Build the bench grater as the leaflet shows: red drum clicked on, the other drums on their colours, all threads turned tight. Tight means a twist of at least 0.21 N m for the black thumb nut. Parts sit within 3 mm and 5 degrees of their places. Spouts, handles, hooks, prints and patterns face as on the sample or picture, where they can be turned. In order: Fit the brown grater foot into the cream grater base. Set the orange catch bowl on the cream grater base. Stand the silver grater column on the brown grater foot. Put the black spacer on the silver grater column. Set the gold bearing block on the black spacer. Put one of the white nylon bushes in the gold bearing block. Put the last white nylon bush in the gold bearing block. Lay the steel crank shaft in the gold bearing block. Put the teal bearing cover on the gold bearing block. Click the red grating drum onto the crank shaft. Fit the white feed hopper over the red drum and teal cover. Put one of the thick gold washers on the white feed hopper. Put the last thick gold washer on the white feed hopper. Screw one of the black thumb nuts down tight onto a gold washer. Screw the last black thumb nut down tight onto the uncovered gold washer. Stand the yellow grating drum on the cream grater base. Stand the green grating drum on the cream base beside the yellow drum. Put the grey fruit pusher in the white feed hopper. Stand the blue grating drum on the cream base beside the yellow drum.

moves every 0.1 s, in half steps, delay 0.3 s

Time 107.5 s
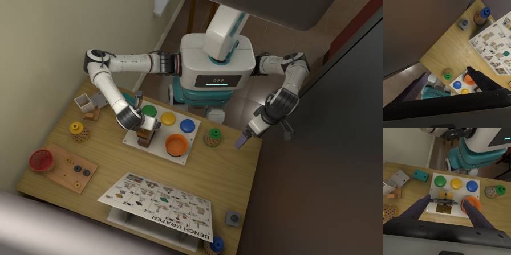C565 R484740365514590540595499468106e437696400 L583705336500600500418500443128e620670394

R497498509 B451502468
L498498504 B449502466
B455501470
R500500497 B468500478
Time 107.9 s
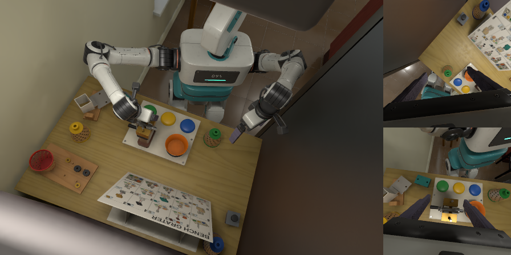C565 R480740377516590540593500464106e434696415 L577705344500600501416500446128e616670400

B484500489
R502502493
R502502493
hold
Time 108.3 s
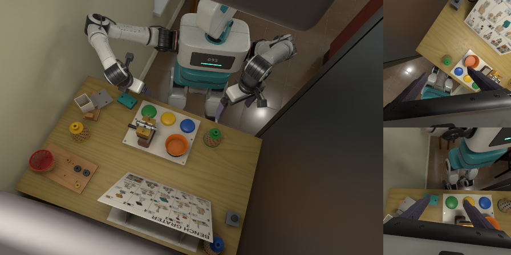C565 R472740405520591538590499456106e430696446 L567704364500600500411500454128e611670415

L500498503
hold
hold
R496510501
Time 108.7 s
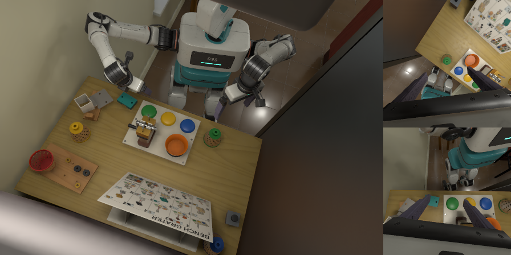C565 R472740405520590538589499455106e430696447 L567705363500600500411500454128e610670415

R490522506
R481540511502502499500
R474558512502504499500
R465574515503506500500
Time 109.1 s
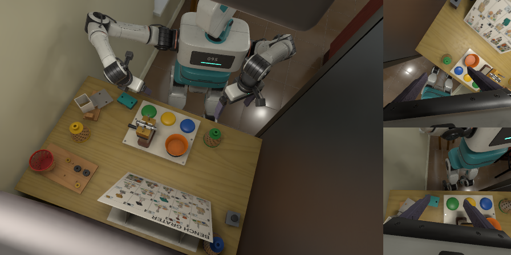C565 R472741406520590538589499455106e430696448 L567705363500600500411500455128e610670415

R460584519503506500500
R457588521502504499500
R459586520502504499500e478568530
R463578519503504500500
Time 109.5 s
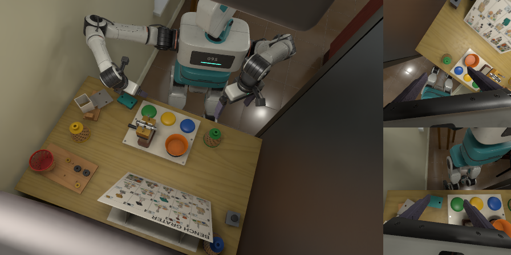C565 R466753408521590539588500453106e425705452 L566705364500600500411500455128e610670415

R469564516503504500500
R479544510
R487526506
R494512502
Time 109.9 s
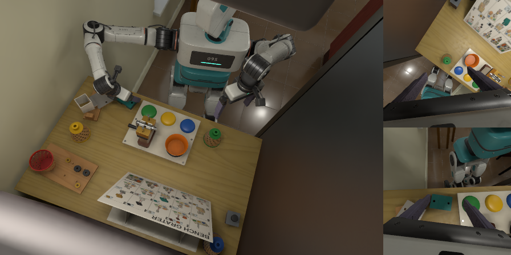C565 R457772413524589540586500450106e421719458 L566705364500600500411500455128e610670415

R498504501
hold
R500500500
hold
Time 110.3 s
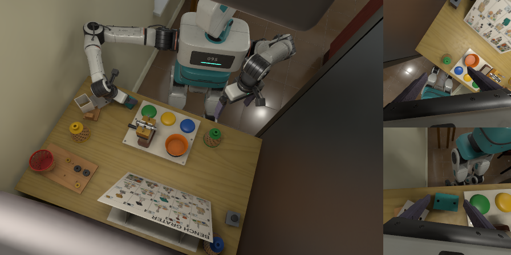C565 R454779415524588540586500449106e420722461 L566705364500600500411500455128e610670415

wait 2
R500504500500502500500
R499510498
R499522498
R500534497
R502538499
R500536500
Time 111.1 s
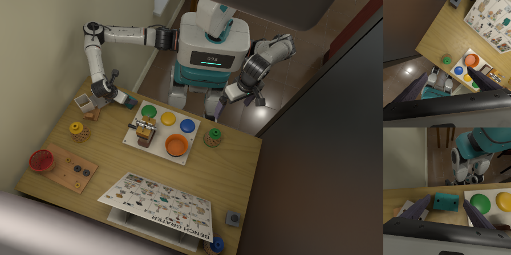C565 R454780415524588540585500448106e420722461 L566705364500600500411500455128e610670415

R498526501e497516500
R500514500500500500500
hold
hold
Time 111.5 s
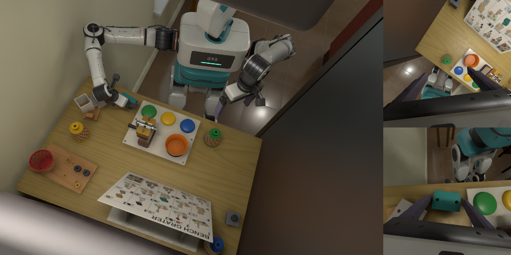C565 R454787414524588540586500448106e420723460 L566705364500600500411500455128e610670415

R500500500500500500470
hold
hold
hold
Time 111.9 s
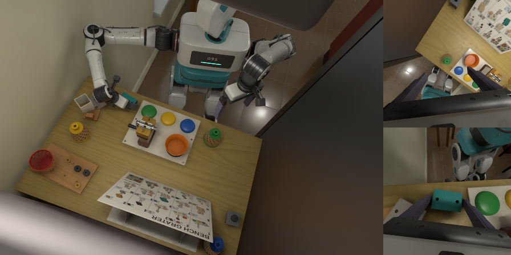C565 R454789414524588540586500448106e420725460 L566705364500600500411500455128e610670415

hold
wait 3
R502490499500502500500
R503476495498504501500
R508456485497512503500
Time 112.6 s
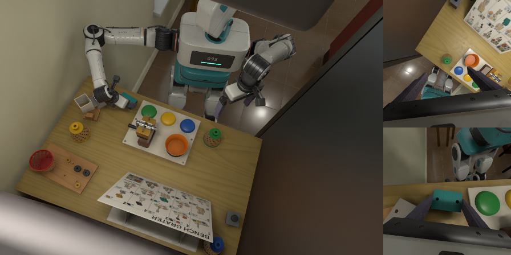C565 R454789414524588540586500448087e420725460 L566705364500600500411500455128e610670415

R516438476498518504500
R521426466498526504500
R524418458497532505500
R527414452497536505500
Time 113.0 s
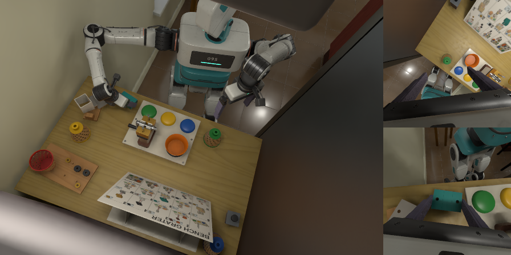C565 R455784413525589538583500444087e420724460 L566705364500600500411500455128e610670415

R529412451495538504500
R530412452495538504500e513456478
R529414454497538503500
R529414451497538503500
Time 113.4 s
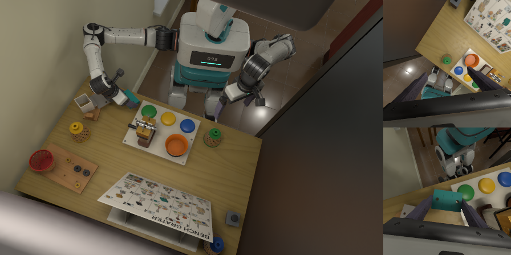C565 R460766404529591529568502426087e421719455 L566705364500600500411500455128e610670415

R529418451497538500500
R530430450497538500500
R531444447497542500500
R535464440499546496500
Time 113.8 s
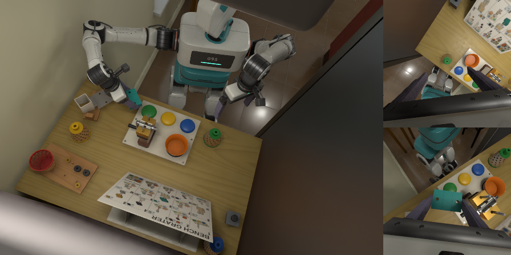C565 R466747393534593517543501410087e424709450 L566705364500600500411500455128e610670415

R537482436498550491500
R537496433499552490500e509486492
R537502433499552490500
R532506445499542490500
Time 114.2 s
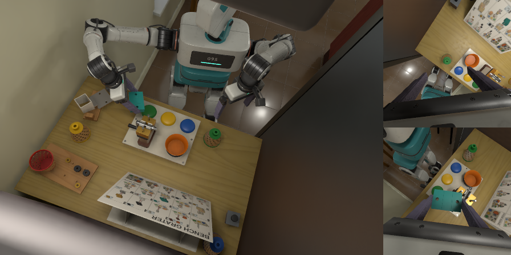C565 R474734381538592504512499401087e429702445 L567705364500600500411500455128e610670415

R522510462499530493500
R513512478499518496500
R505512490499508498500
R500510497
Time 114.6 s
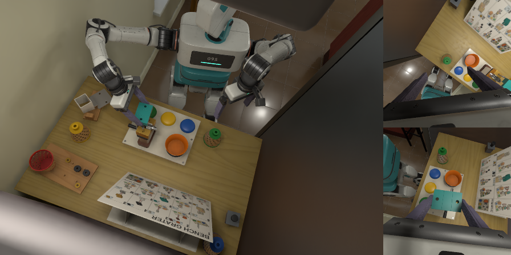C565 R482734367544589489476500403087e430700442 L567705364500600500411500455128e610670415

R498506501
hold
R500500500
hold
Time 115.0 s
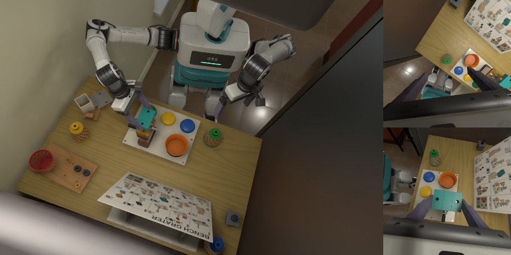C565 R483737364544588484467500406087e430701442 L566705364500600500411500455128e610670415

R500500500
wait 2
R500500500
R500504500
R500506500502500499500
R500508500
R500510500
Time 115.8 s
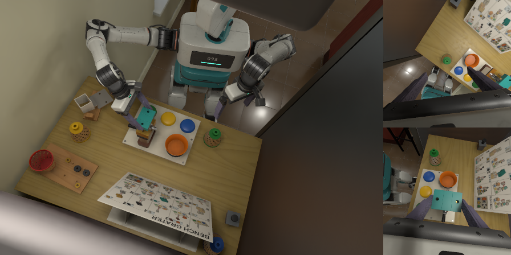C565 R483737364544588485467500405087e430701442 L566705364500600500411500455128e610670415

R500510500
R500510500
R500510500
R500510500
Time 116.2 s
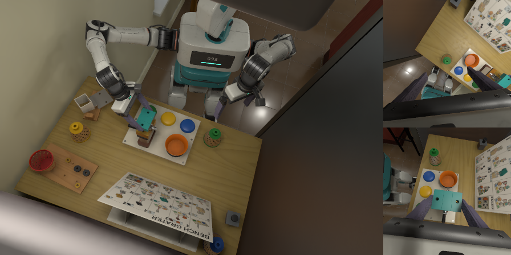C565 R483739364545588485467500405087e430702442 L566705364500600500411500455128e610670415

R500510500
R500510500
R500510500
R500510500
